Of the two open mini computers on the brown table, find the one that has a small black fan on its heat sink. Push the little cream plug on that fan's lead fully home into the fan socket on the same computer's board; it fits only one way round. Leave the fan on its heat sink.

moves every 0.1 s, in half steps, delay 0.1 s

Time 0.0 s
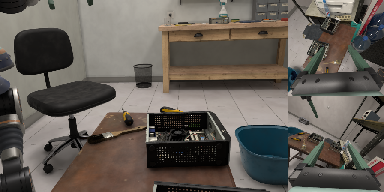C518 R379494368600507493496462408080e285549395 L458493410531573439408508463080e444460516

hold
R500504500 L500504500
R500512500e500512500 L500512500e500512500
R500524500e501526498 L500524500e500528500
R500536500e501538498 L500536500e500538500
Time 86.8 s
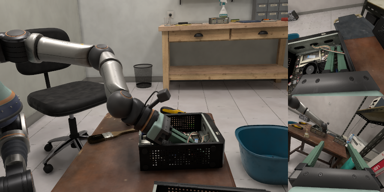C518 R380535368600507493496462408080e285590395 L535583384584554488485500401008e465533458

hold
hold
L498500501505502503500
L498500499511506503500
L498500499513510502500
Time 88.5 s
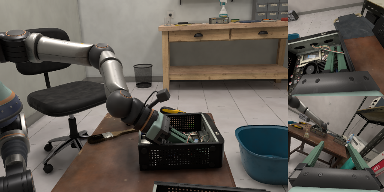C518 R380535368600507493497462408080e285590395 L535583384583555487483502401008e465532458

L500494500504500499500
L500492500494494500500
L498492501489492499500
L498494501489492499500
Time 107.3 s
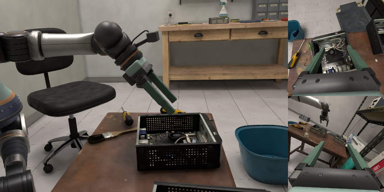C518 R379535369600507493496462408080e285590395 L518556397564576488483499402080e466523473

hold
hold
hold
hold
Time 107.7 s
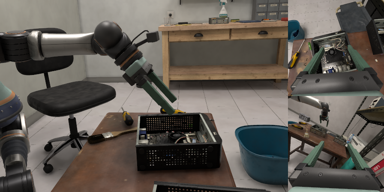C518 R379535369600507493496462408080e285590395 L518556397563576488483499402080e466523473

hold
hold
hold
hold
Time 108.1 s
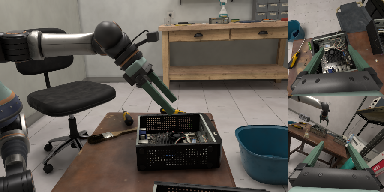C518 R379535369600507493496462408080e285590395 L518556397563576488483499402080e466523473

done
